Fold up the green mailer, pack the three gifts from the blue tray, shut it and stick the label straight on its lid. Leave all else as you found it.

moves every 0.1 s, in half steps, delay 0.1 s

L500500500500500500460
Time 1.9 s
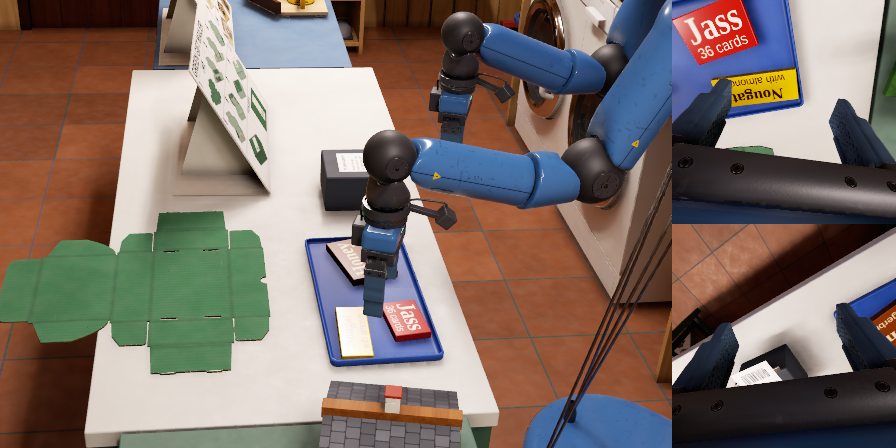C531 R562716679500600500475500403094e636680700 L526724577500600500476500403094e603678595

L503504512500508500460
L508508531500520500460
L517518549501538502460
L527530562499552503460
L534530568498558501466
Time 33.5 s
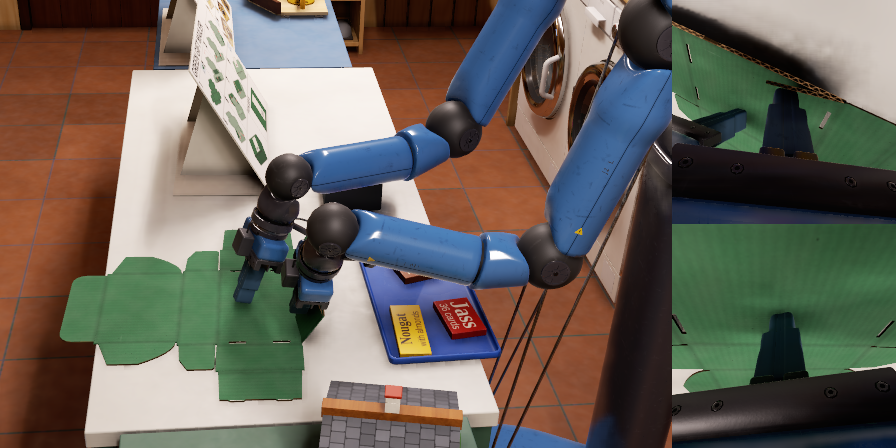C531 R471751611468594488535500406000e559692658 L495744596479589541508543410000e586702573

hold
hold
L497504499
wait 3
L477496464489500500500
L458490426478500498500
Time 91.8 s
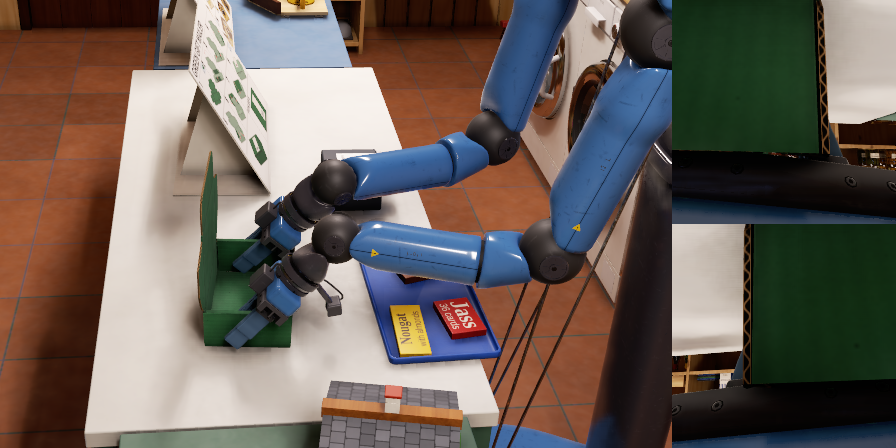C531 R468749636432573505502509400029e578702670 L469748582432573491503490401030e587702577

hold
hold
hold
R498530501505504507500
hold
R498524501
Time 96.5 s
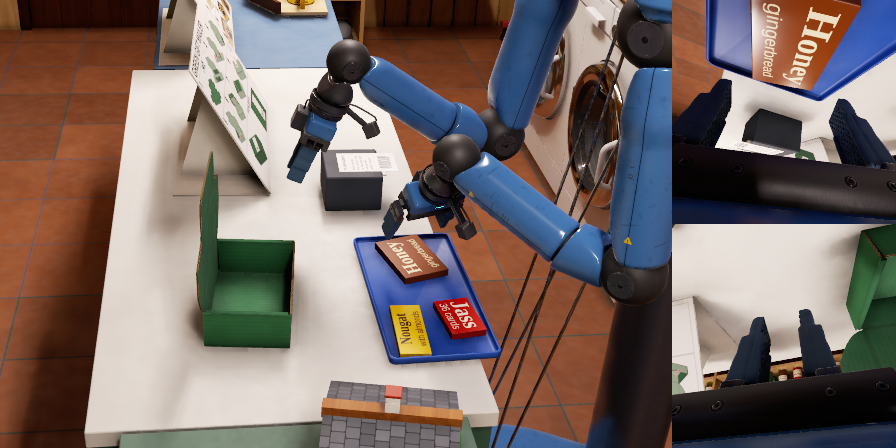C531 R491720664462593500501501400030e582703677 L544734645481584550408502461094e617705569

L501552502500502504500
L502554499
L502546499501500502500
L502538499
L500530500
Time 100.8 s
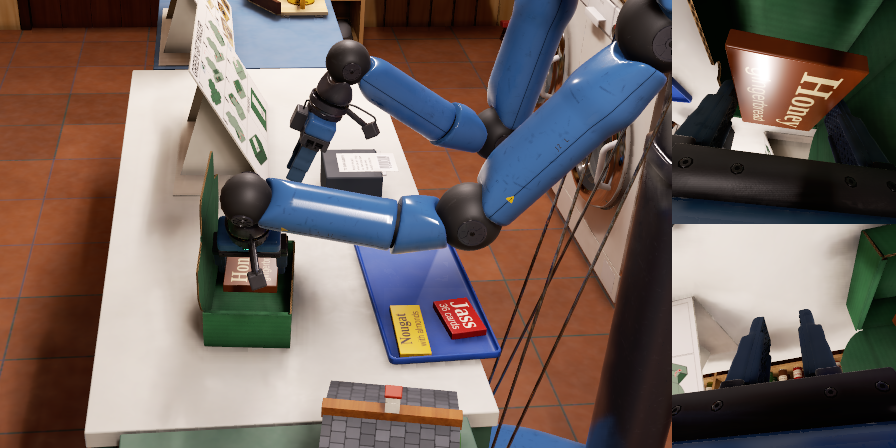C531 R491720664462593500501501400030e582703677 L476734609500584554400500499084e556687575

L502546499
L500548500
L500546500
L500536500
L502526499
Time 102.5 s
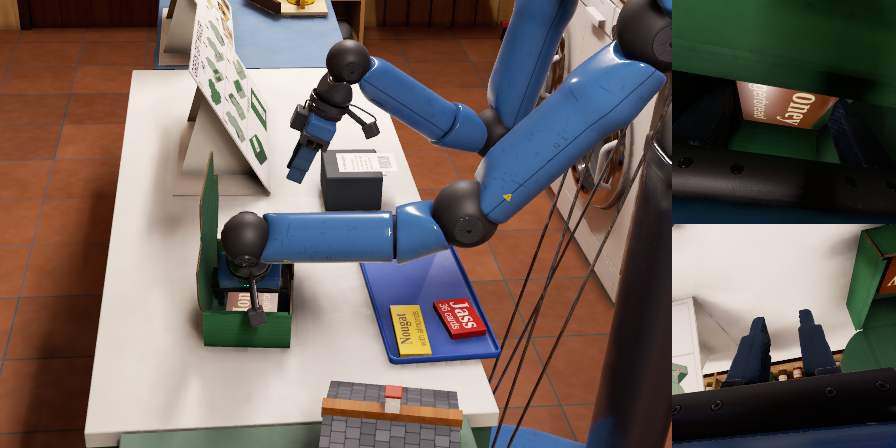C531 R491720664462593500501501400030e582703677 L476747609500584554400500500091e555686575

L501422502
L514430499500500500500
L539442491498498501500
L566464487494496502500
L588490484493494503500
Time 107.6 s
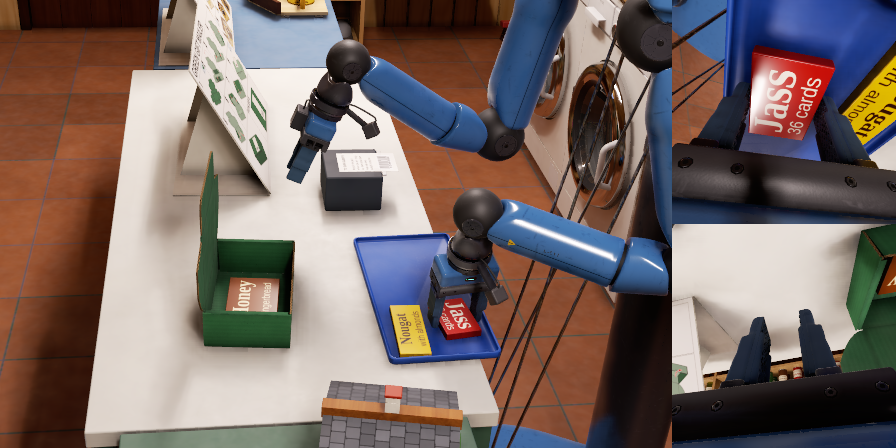C531 R491720664462593500501501400030e582703677 L559751601495598520403501475062e637700565

hold
L500500500500500500495
hold
L500482500
L500450500
L484436502501500502500
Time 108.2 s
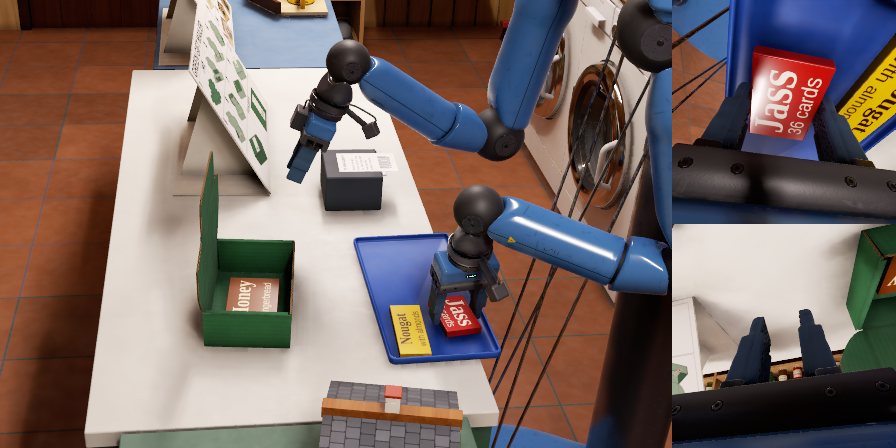C531 R491720664462593500501501400030e582703677 L559748600495598520403501475059e637700565

L456444509502502506500
L429460515503504507500
L410476516503506507500
L403484515503508507500
L402482513501510508500
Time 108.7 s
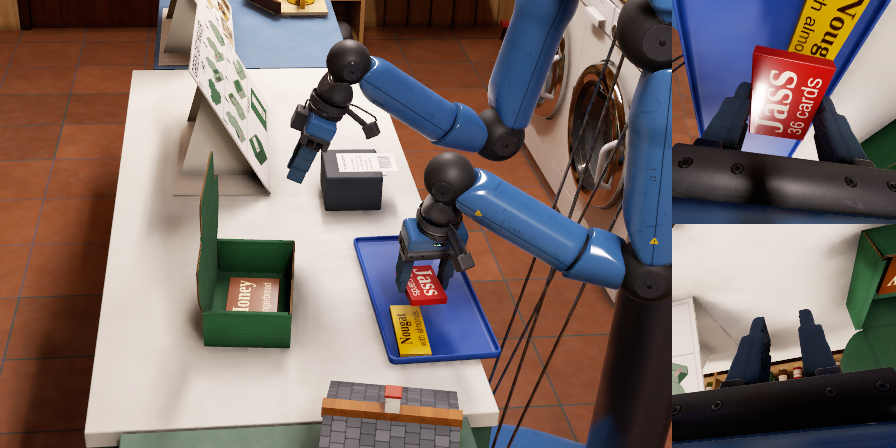C531 R491720664462593500501501400030e582703677 L542736604491597523402496479059e623704570

L404480512500510506500
L404480512500510504500
L404482514500510504500
L405484516499510503500
L405486516497508499500
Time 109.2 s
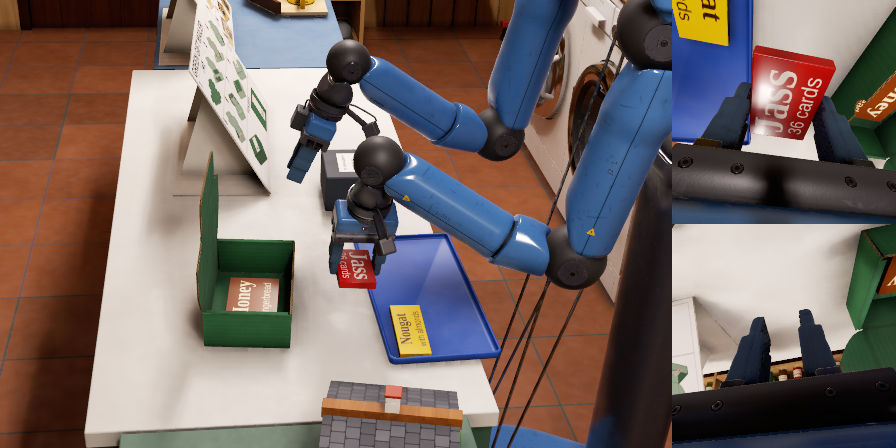C531 R491720664462593500501501400030e582703677 L512731608489597524401492490059e591703578

L404488514499508496500
L406492512498510494500
L406494507497508493500
L409504499497506493500
L421522490498504494500
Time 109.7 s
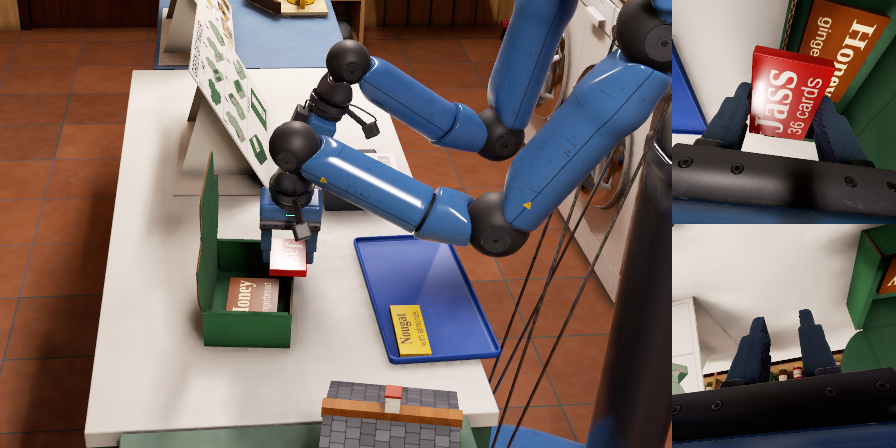C531 R491720664462593500501501400030e582703677 L488729611497597522400498497059e568694582

L446524489499502496500
L478512494
L497502497498500501500
hold
hold
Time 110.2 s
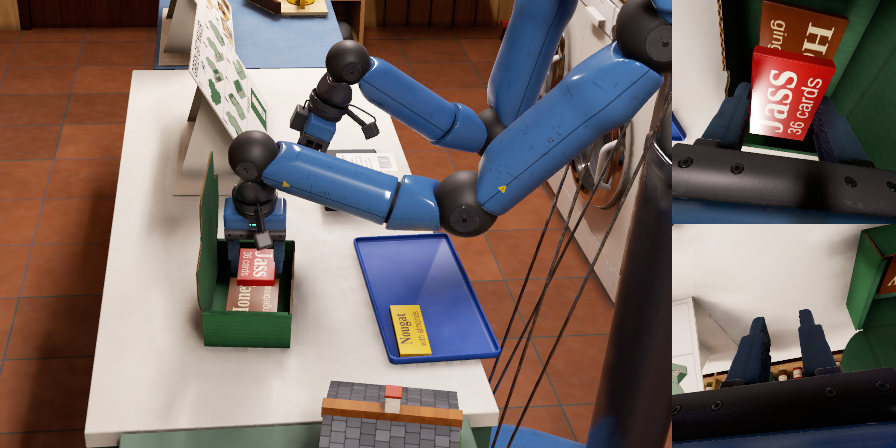C531 R491720664462593500501501400030e582703677 L478733609500598521400501499059e556686583

L501522502
L500544500
L502552499
L502550499
L502540499
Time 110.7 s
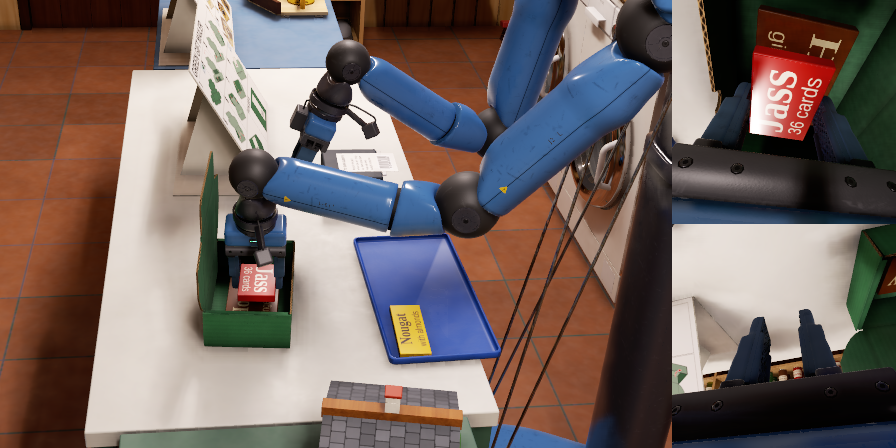C531 R491720664462593500501501400030e582703677 L478743609501598521400501499059e556687583

L500526500
L500514500
hold
hold
L500500500500500500510
L500500500500500500507
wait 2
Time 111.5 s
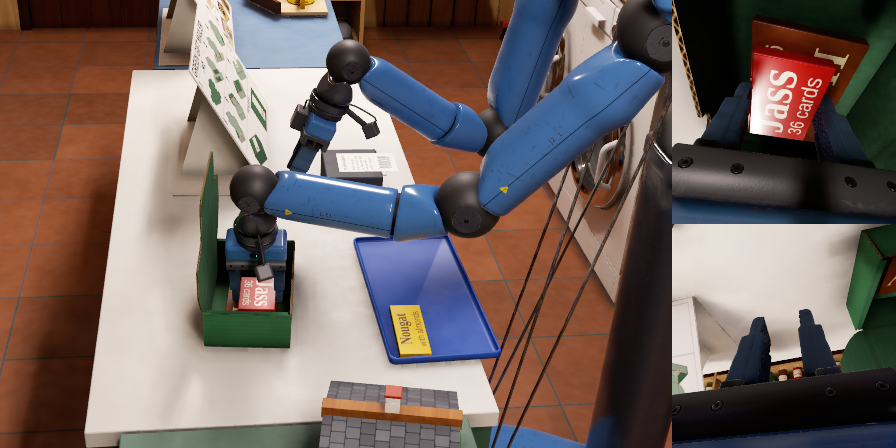C531 R491720664462593500501501400030e582703677 L478748609500598521400501499059e556687583

hold
hold
L502492499
L500466500
L503438501
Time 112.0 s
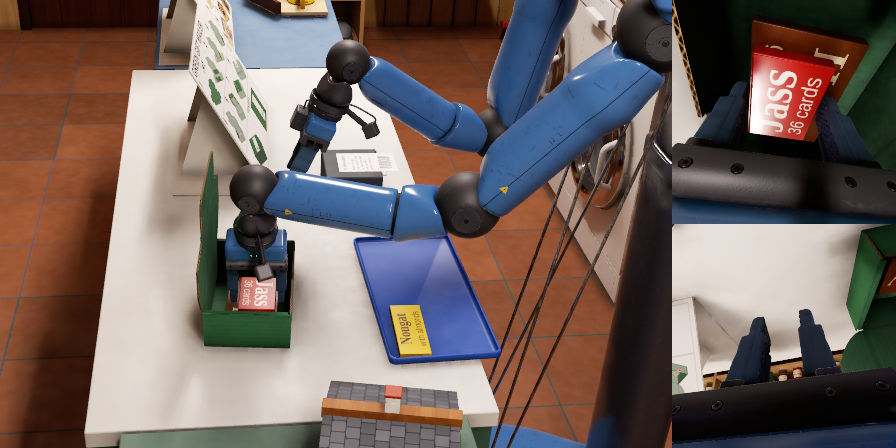C531 R491720664462593500501501400030e582703677 L478747609500598521400501499066e557687583

L514430503503500501500
L530438505503498503500
L560456504506494504500
L588474500510490504500
L601490490512488504500
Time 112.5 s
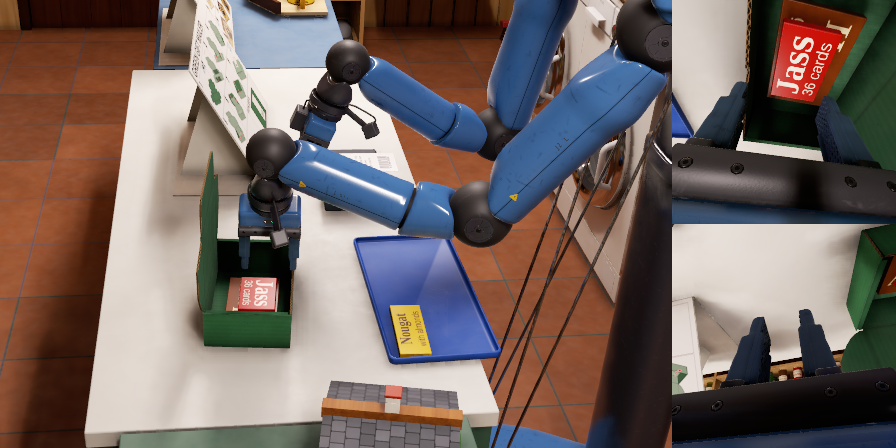C531 R491720664463593500501501400030e582703677 L485731610497597523400498497066e564691582

L603500483514486503500
L601508477513486501500
L597516473513486499500
L595522469512486497500
L596524466511488496500
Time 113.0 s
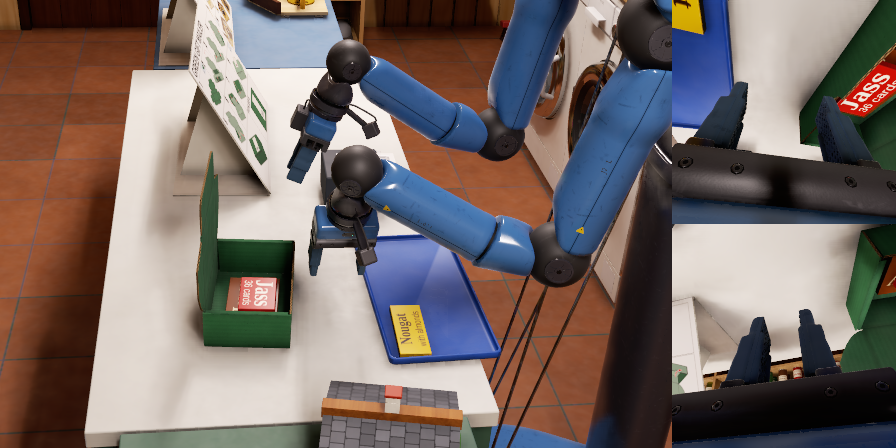C531 R491720664462593500501501400030e582703677 L512731604490594534401496483066e593703576

L594528465509490496500
L586530466507490495500
L552520479
hold
hold
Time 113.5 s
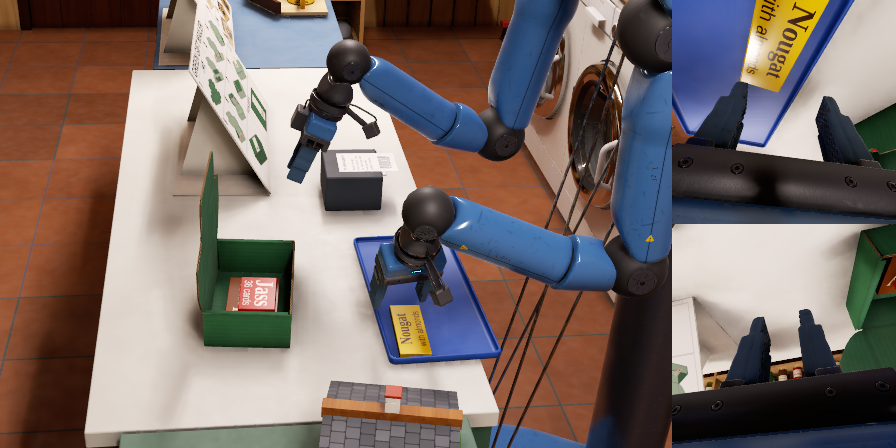C531 R491720664462593500501501400030e582703677 L535738596489591540404500474066e618705574

L498500501
B500500499
B497506492
B493517480
B489527469
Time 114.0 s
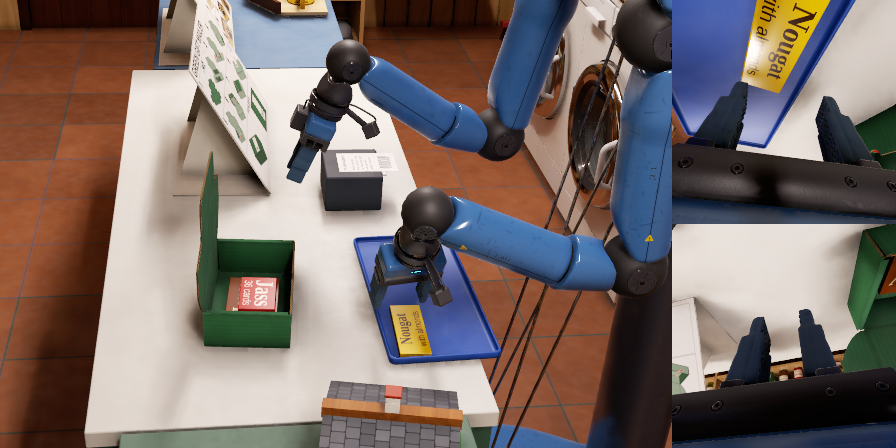C531 R492720665463593501499500400030e585703675 L535738596491591540403501476066e618705571

B487533462
B487536459
B488533461
B490526469
B494515481
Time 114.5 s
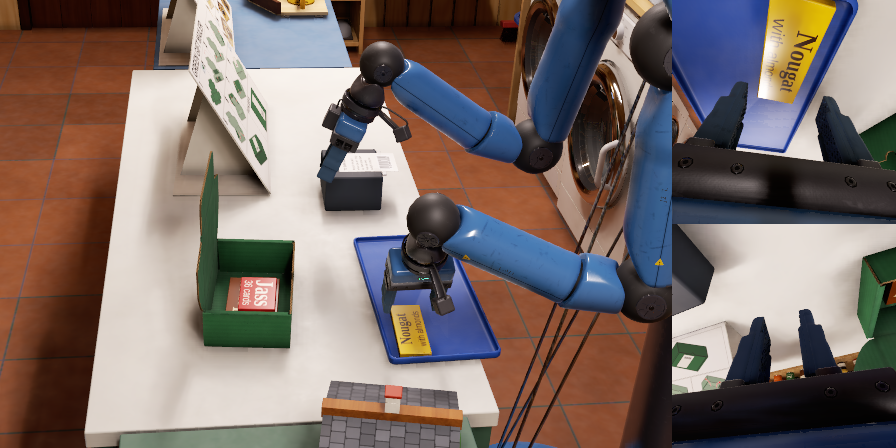C531 R506719665463593506486501401030e598703665 L540738591496591541401500489066e618705557

hold
hold
hold
hold
hold
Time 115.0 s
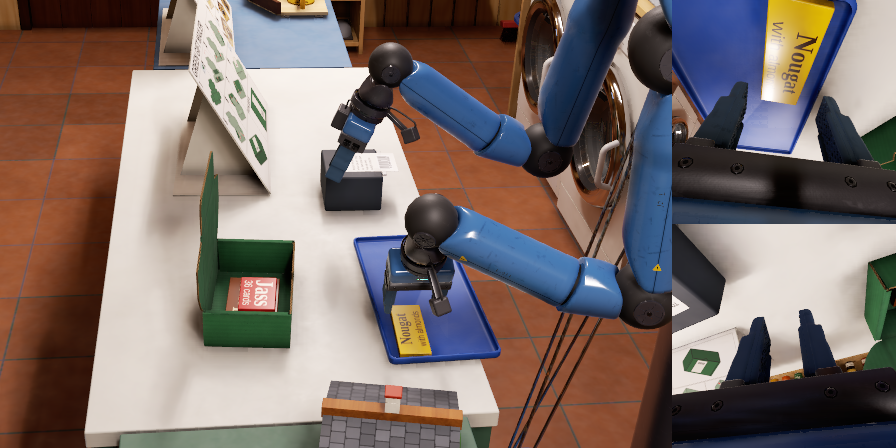C531 R509720667463593507483501402030e601703663 L540738592497591541400501492066e618705554

L503500492500500500496
L505500491501500502500
hold
hold
hold
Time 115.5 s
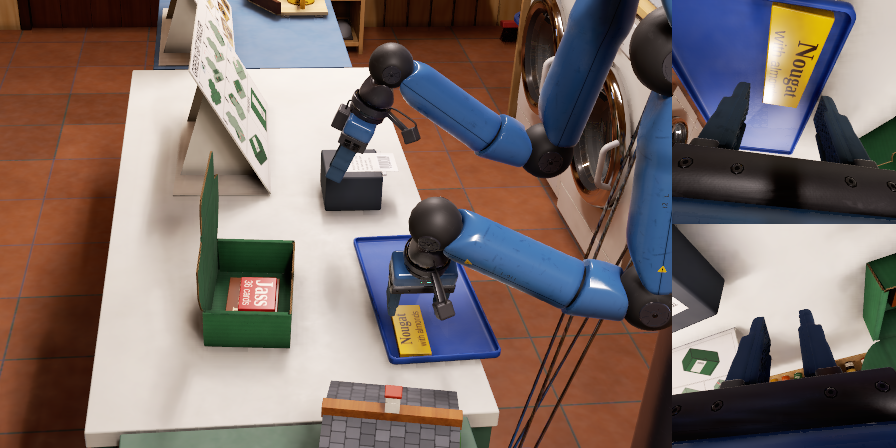C531 R509720666463593507483501402030e601703663 L541738590496591541400500492062e619704554

hold
hold
hold
hold
hold
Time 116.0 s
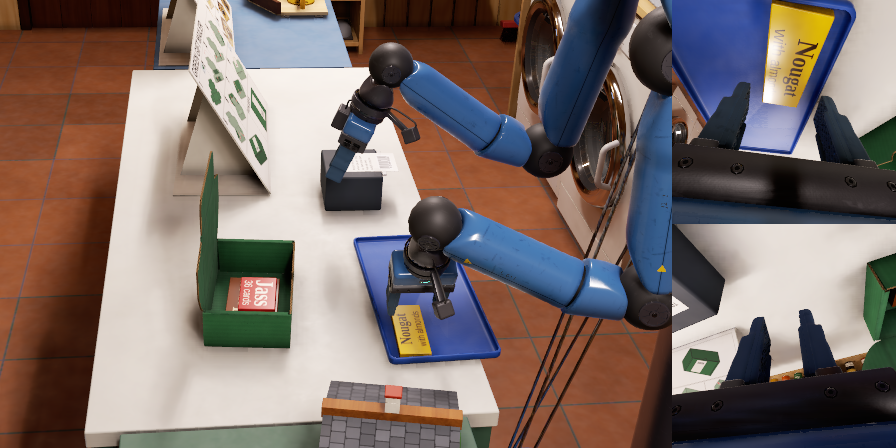C531 R509720666463593507483501402030e601703663 L541738590496591541400500492062e619704554

hold
L501522502
L503542503499500498500
L503544503
L501536502
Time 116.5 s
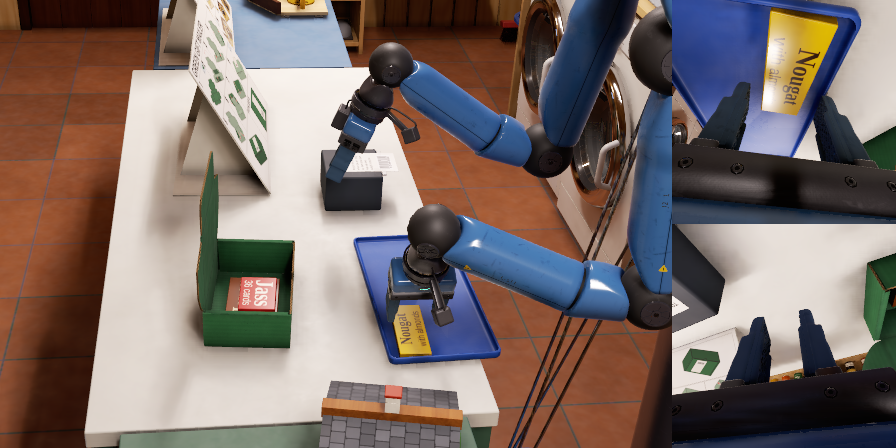C531 R509720666463593507483501402030e601703663 L541743591497591541400500492062e620704554

L503520501
L504506500
L504508500
L502512499
L500508500
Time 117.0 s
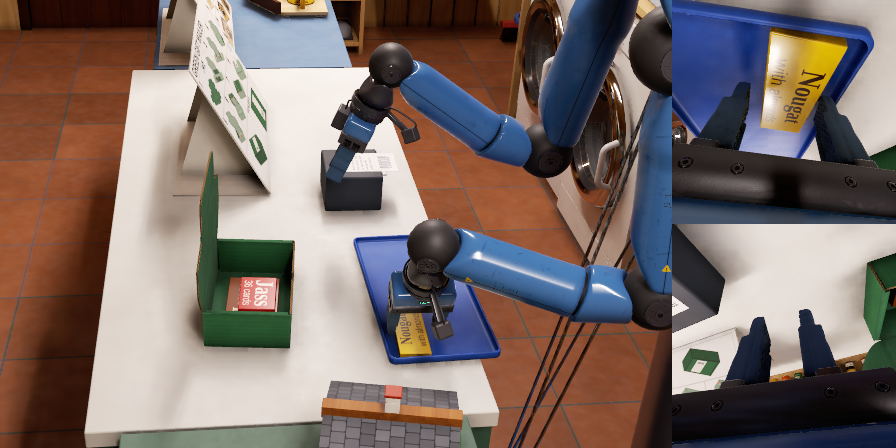C531 R509720666463593507483501402030e601703663 L541749591497591541400500492062e621704553

L500502500
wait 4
L500500500500500500495
hold
hold
L500498500
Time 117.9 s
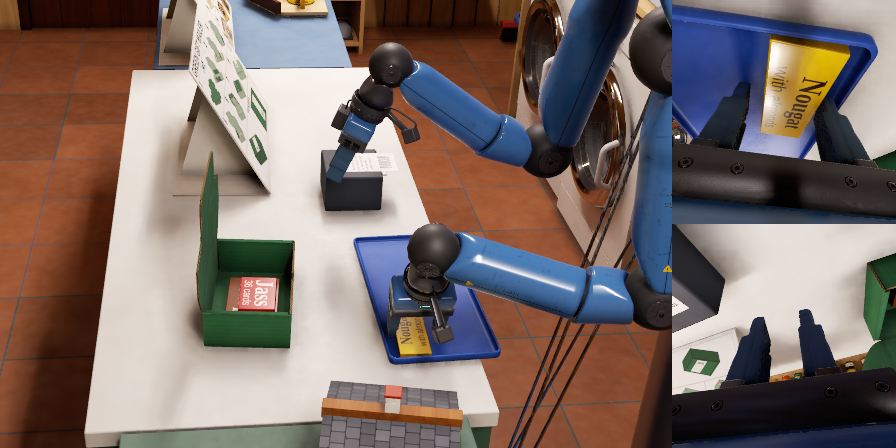C531 R509720666463593507483501402030e601703663 L542750591497591541400500492058e621704553

L500498500500500500495
hold
L500500500500500500495
hold
L500500500500500500495
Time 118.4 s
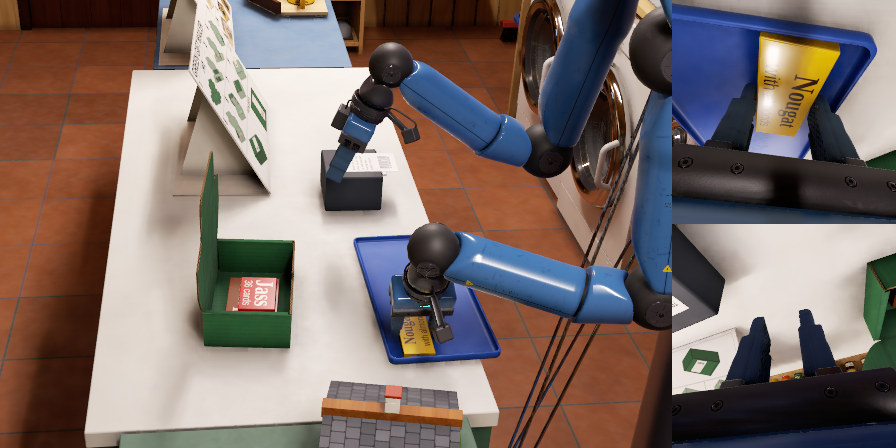C531 R509720666463593507483501402030e601703663 L541750591497591541400500492049e621704553

hold
L500480500500500500495
L500446500
L483428507
L452434519500502500500
L425450528
